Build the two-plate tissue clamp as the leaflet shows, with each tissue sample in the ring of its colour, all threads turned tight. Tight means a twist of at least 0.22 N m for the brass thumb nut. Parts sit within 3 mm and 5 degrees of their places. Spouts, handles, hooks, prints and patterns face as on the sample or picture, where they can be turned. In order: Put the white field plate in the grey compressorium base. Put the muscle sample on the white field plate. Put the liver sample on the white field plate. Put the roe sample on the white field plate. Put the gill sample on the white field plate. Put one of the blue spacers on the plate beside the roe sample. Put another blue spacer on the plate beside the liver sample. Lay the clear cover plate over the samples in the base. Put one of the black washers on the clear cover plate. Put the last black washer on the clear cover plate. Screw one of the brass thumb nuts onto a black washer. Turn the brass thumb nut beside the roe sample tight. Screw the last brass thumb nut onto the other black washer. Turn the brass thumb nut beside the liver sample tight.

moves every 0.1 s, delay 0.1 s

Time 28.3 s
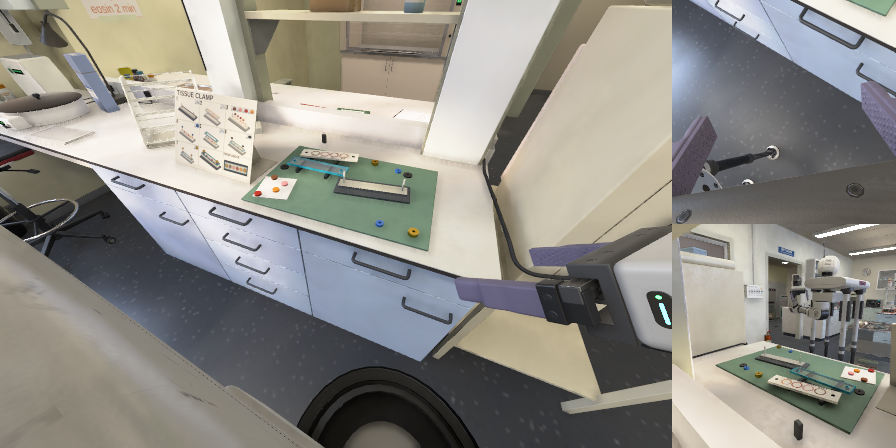C545 R544553284467578554591511540110e582573193 E527545

hold
R500500501
R501501504499501501500
R503503509497503502500e506498508
R505505516495504503500e511495518
R505507523493506503500e515492525
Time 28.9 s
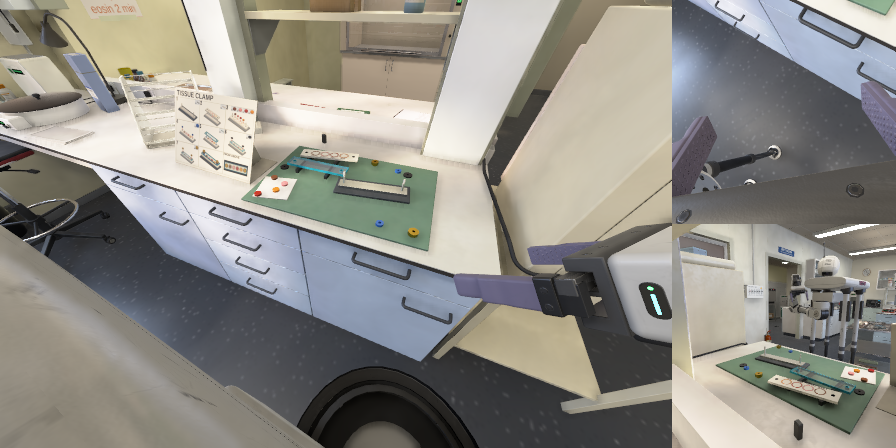C545 R545553286467578553592513538110e583572194 E527545

R506509530491508504500e516488530
R505511535489510504500e518486537
R504515541487512504500e519486544
R502518547486514503500e518483551
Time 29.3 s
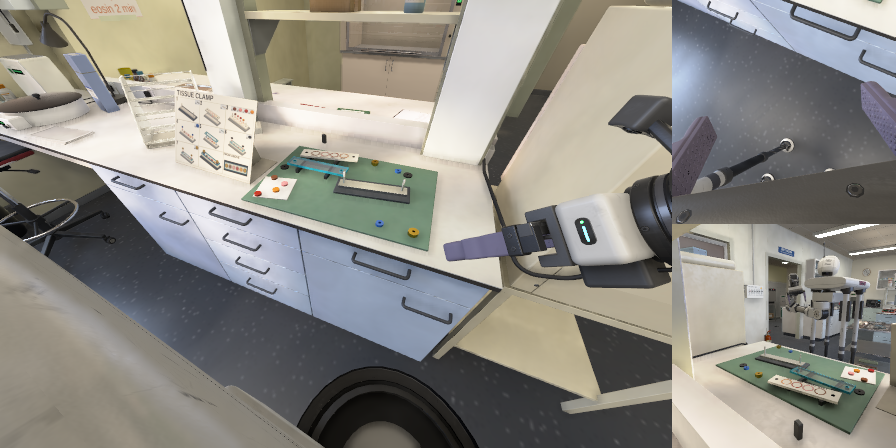C545 R547556295468582548594520528110e589568206 E527545

R500521551486516501500e516484555
R496523553487517499500e512482559
R492525555487519497500e508481563
R489526556488520496500e503480566
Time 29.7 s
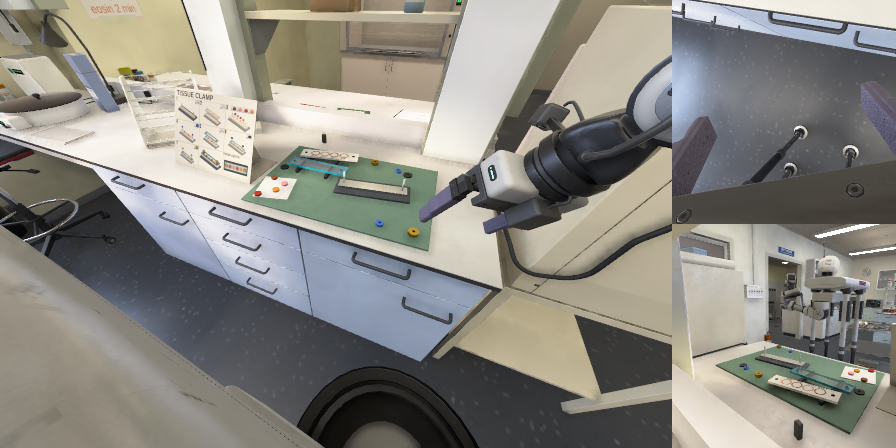C545 R547563314474589537596527505110e596561228 E527545

R486527556490521494500e497480567
R484527554493521491500e492481566
R481525552496521490500e487482564
R479523549498520489500e482481561
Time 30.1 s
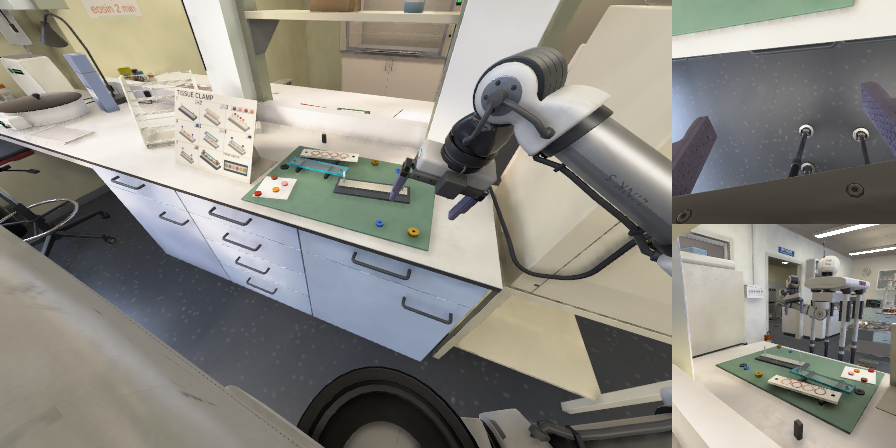C545 R542575338491596526594517471110e595554254 E527545

R479521545501519489500e478482556
R479517541503518489500e476483551
R479513537506516489500e475485545
R480510533507514490500e475486539
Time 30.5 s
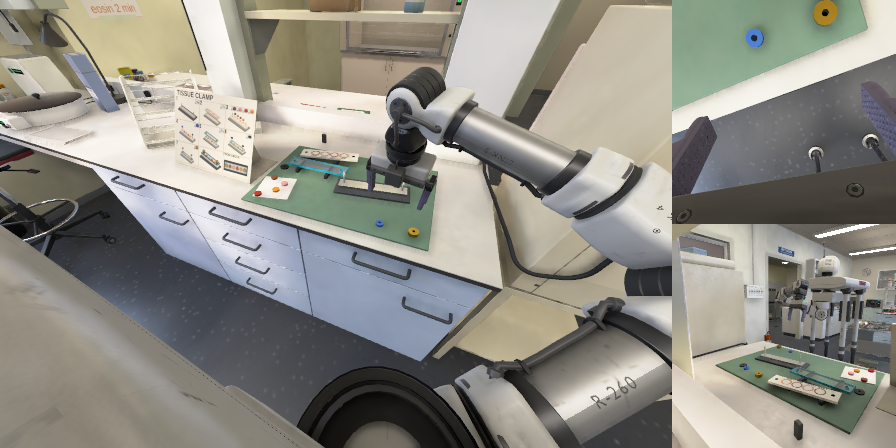C545 R534584357512596525585503447110e587547277 E527545

R482508528508512491500e476489533
R484505524508510493500
R486503519507508494500
R490501514506505496500
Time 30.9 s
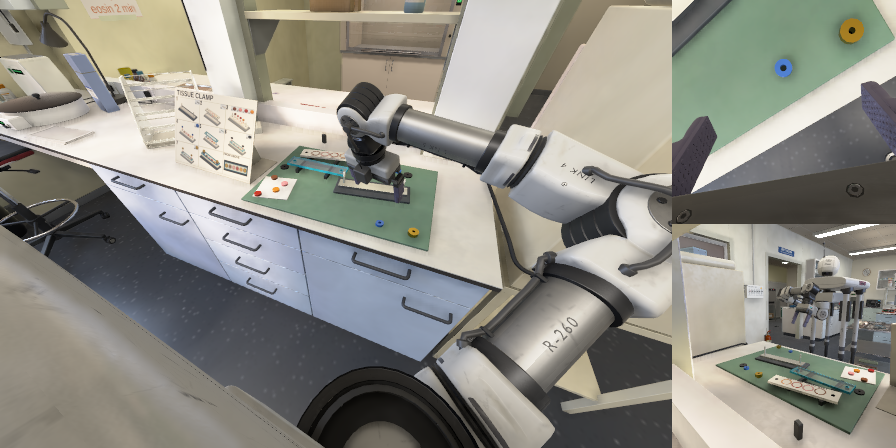C545 R526587368529591531574499433110e577542291 E527545

R493500508504503498500
R497500504
hold
R500501500500500499500
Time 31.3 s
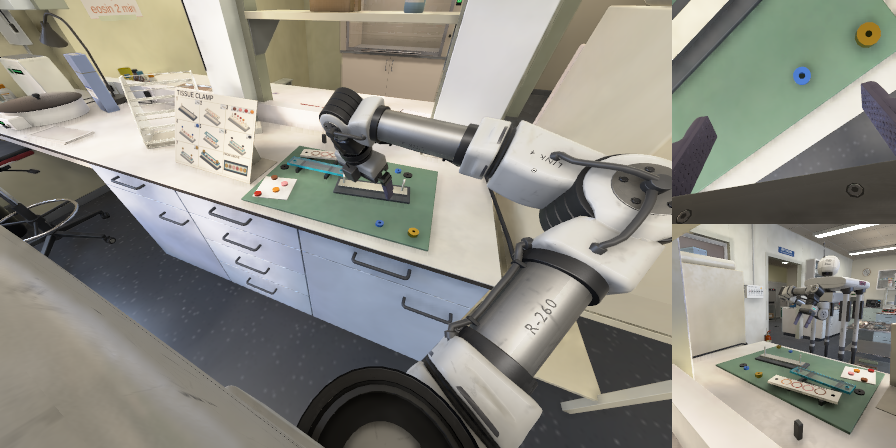C545 R523587373534588534570500429110e573540295 E527545

hold
R500500500500500500500
hold
B501502499
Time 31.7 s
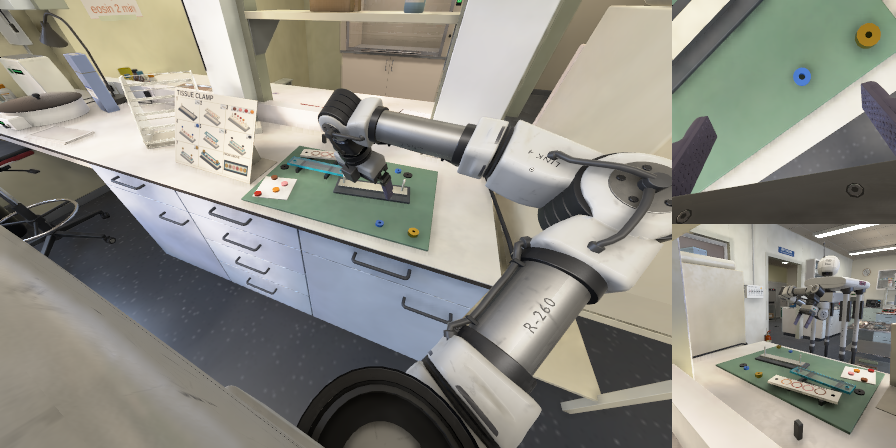C545 R523587373535587534570500429110e573540296 E527545

B502506499
B504510498
B506515497
B508519495
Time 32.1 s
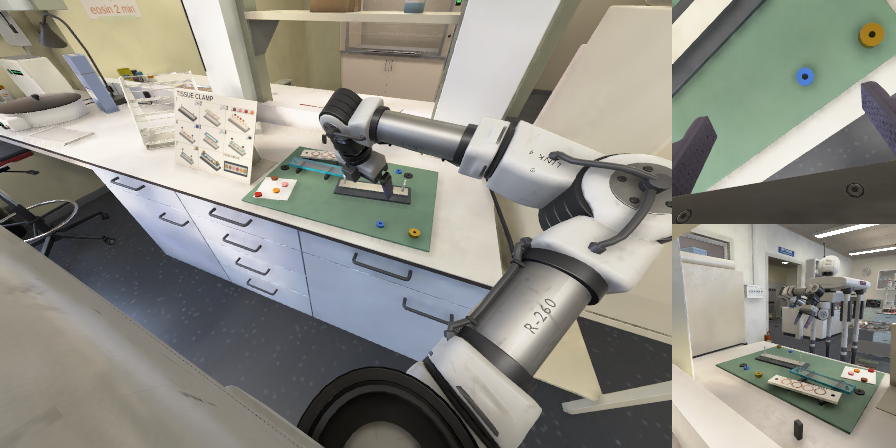C545 R523587373534588534570500429110e573540296 E527545

B510523494
B511527493
B512531492
B514534492
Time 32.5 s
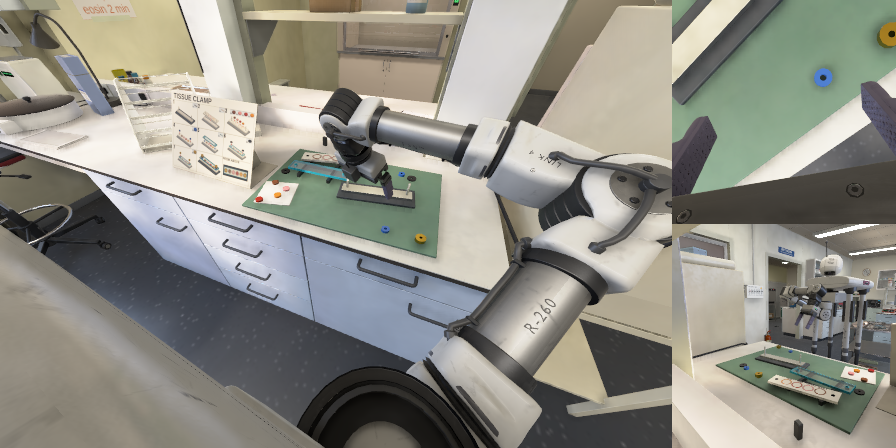C545 R523587373534588534570500429110e573540296 E527545

B515536491
B516539490
B517542489
B518544489
